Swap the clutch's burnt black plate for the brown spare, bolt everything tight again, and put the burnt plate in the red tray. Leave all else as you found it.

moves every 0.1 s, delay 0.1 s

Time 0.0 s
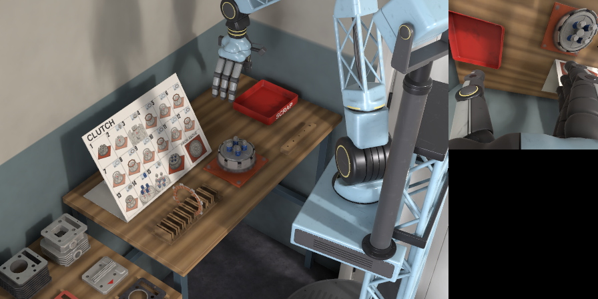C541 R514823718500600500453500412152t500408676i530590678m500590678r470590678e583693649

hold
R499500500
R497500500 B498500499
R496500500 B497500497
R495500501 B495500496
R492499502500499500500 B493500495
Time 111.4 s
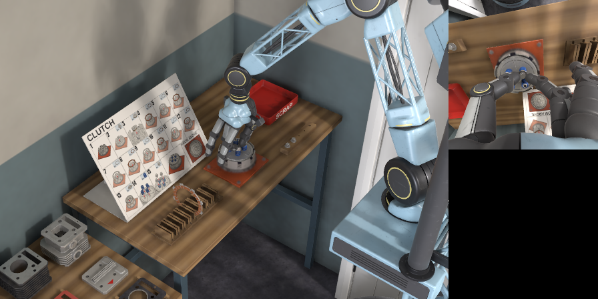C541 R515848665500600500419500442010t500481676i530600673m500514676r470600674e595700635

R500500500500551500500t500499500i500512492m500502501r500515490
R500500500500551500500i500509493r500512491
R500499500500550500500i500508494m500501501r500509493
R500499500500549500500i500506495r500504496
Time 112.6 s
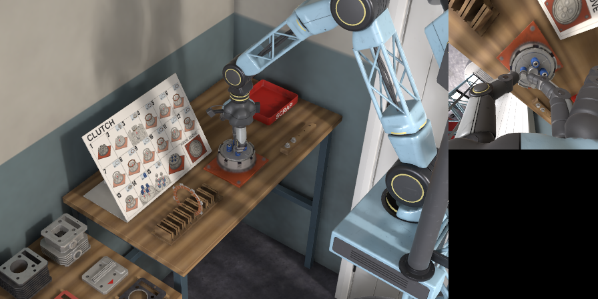C541 R515847665500600500494500600014t500480676i530625657m500518678r470625656e584697618

R500500499500549500500
R500500500500549500500
R500500500500549500500
R500500500500549500500
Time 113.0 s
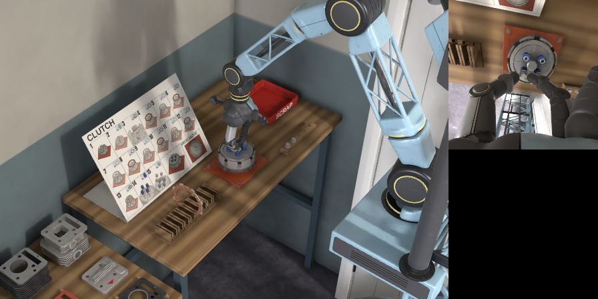C541 R515847665500600500560500580014t500480676i530625657m500518678r470625656e581698613

R500500500500549500500
R500501500500549500500
R500502500500548500500
R500503500500538499500
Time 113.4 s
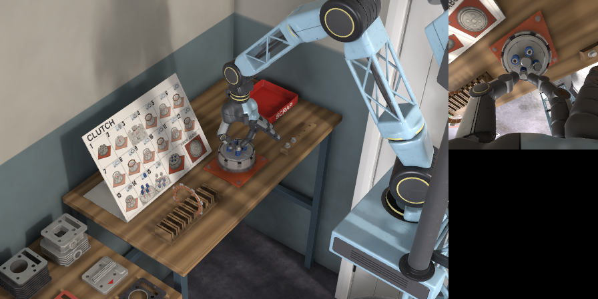C541 R515847665499600500597501523014t500480676i530625657m500518678r470625656e577698607

R500504500500520499500
R500504500
R501503500
hold
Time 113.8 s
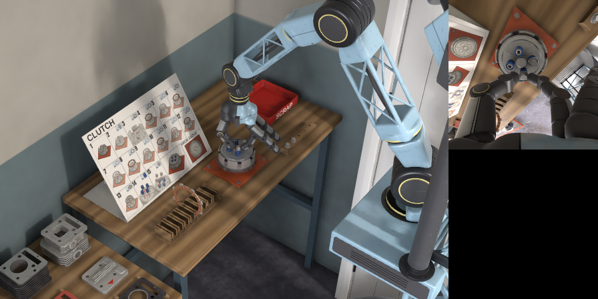C541 R515849665500600500599500488014t500480676i530625657m500518678r470625656e573699604

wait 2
Rt500503500m500496500
R500499500t500504500m500495500
R500499500500500501500t500504500m500495500
Rt500501500m500500499
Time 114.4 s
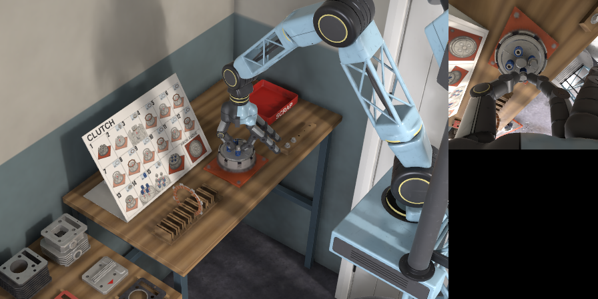C541 R515849665500600500599500489011t500482676i530625657m500516679r470625656e573699604

Rt500502499i500499501m500494497r500498502
R500500500500497500500t500504498i500496503m500491496r500494506
R500500500500480500500t500505498i500494505m500490497r500493506
R500500500500461500500t500505498i500493506m500490497r500493506e510498514
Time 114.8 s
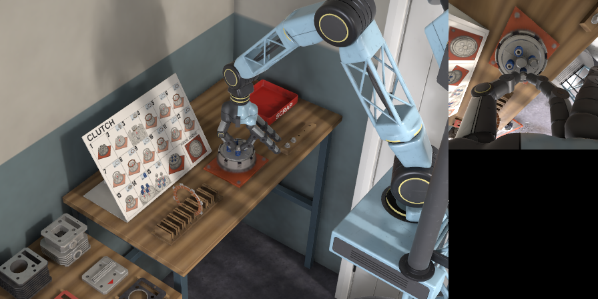C541 R515849665500600500599500490009t500483676i530624658m500515678r470623658e574699605

R500500501500451500500t500506498i500492506m500490497r500492506
R500500500500450500500i500492506m500489496r500492506
R499500500500451500500t500507497i500493505r500492505
R499500500500451501500i500492505m500488495r500492505
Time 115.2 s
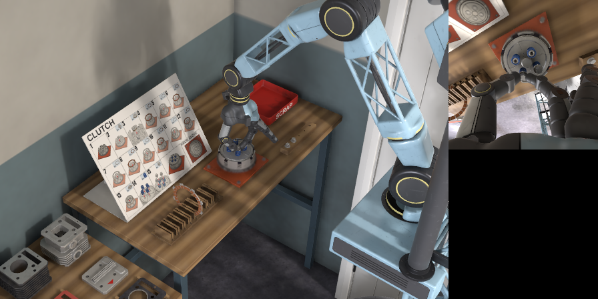C541 R516849665500600500587500549008t500483675i530614666m500514678r470614666e578699610

R500500500500451501500t500508497i500492505m500487495r500493505
R499500500500451500500t500509497i500492505m500487495r500492505
R499500500500451500500i500492504r500493504
R500500500499451500500i500493503r500497502
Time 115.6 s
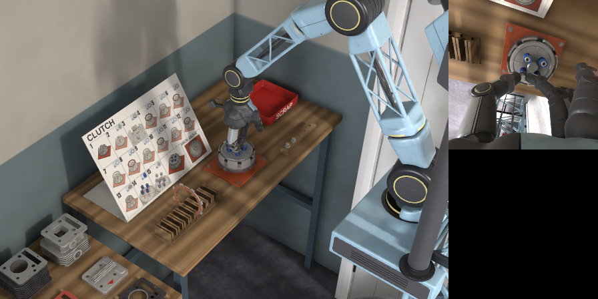C541 R515849665500600500536500593007t500484675i530606671m500514678r470606671e581698615

R500500500499450500500t500508497i500495503r500497501
R500500500500450500500i500494503m500486494r500497501
R500500500500450501500r500498501
R500500500500450500500i500497501r500497501
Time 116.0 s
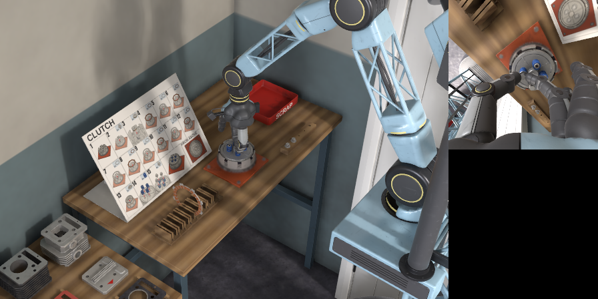C541 R515849665501600500467500594007t500484675i530599675m500514678r470600674e585698620

R500500500500449500500i500498500r500496502e511502518
R500500500500449500500r500497501
R500500500500449500500r500497501
R499500500500449500500
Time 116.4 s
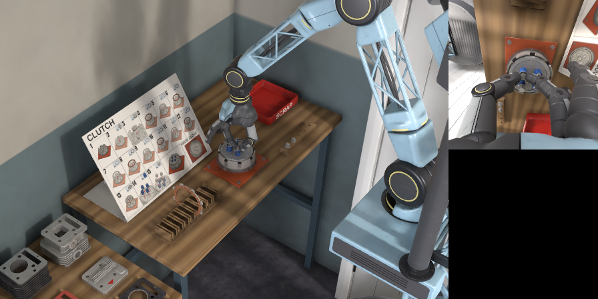C541 R515849665500600500413500549007t500484675i530594676m500514678r470596676e589699627

R500500500500449500500
R500500499500449500500
R500501499500449500500
R500501499500449499500
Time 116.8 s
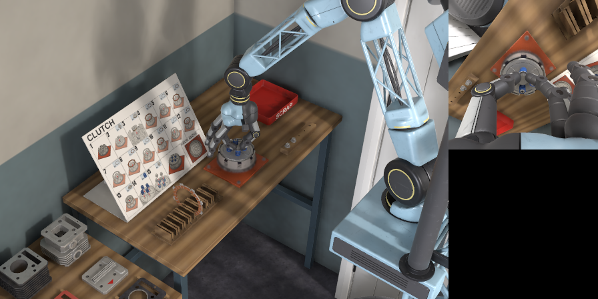C541 R515849665500600500402500479007t500484675i530594676m500514678r470594676e593700633

R500500499500449499500
R500501499500449500500
R500501500500449500500
R500500500500449500500
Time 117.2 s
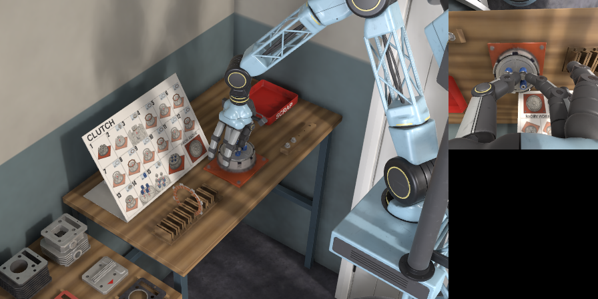C541 R515849664500600501441501419007t500483676i530594676m500513677r470594676e597701640

R500500500500449500500e514510524
R500501500500449500500
R500500500500450500500t500509496m500488495
R500500500500465500500
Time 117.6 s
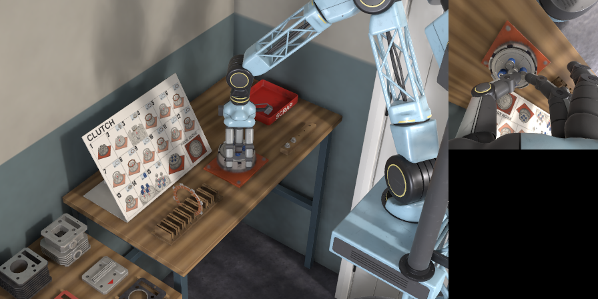C541 R515849664500600500509500400007t500483675i530594676m500514677r470594676e603705648

R500500500500484500500
hold
hold
R500499500t500507497m500489496
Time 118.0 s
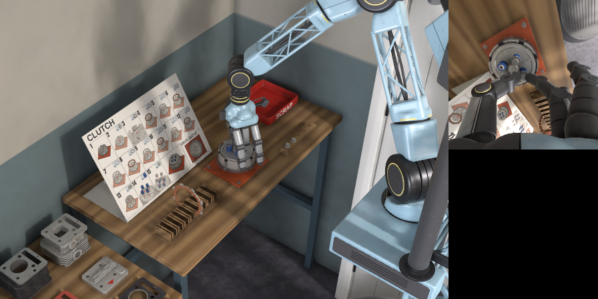C541 R515849664500600500540500409007t500484675i530594676m500514678r470594676e605707652

R500498500t500503499m500495499
R500496500t500499500m500500499
R500495500500504500500m500500499
R500496500500520500500t500499500m500501499
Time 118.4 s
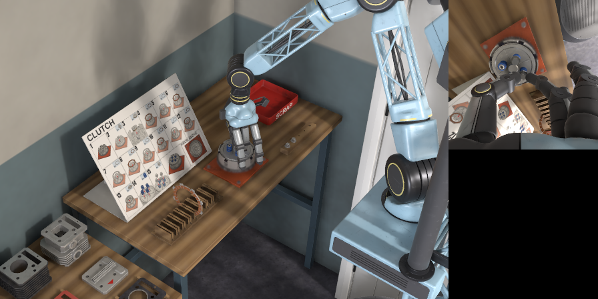C541 R515848664500600500540500408008t500483675i530594676m500515678r470594676e605707652

R500499500500539500500t500498500
R500499499500549500500i500502499m500502500r500502499
R500499499500551500500
R500500500500551500500t500499500i500513494m500502500r500513493
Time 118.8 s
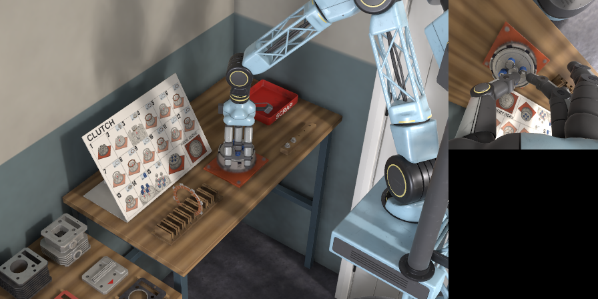C541 R515847664500600500487500401011t500482675i530595676m500516677r470595676e602704646

R500500500499552500500t500499500i500520489r500517491
R500500500500551500500i500517490m500501501r500517490
R500499500500551500500i500516489m500501501r500515489
R500500500500551500500t500499500i500512491r500513490
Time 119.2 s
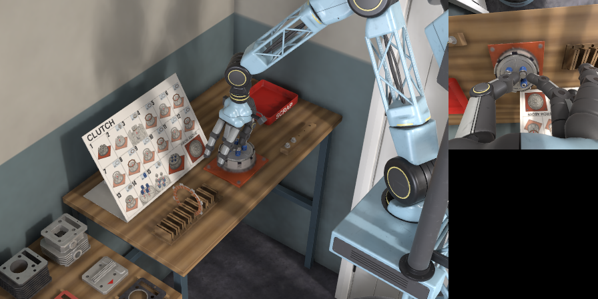C541 R515847664500600500430500428013t500481675i530611667m500517677r470610668e597701638

R500500501500551500500i500509493r500510492
R501500500500551500500i500505496r500506496
R500500500500551500500i500503498r500503498
R500499500500550500500
